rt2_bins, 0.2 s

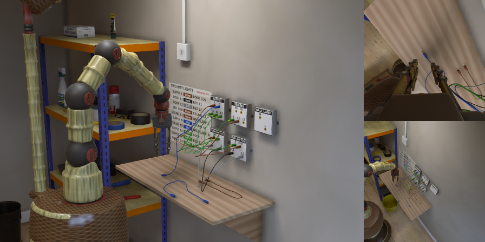R 562 -9 146, 2 1 -100, 62 -79 0, 38. Base. Camera -1266 -1382 854, 80 55 -24, 57 -82 0

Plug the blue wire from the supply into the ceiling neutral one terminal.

0 128 128 93 127 130 147 181 128 128 128
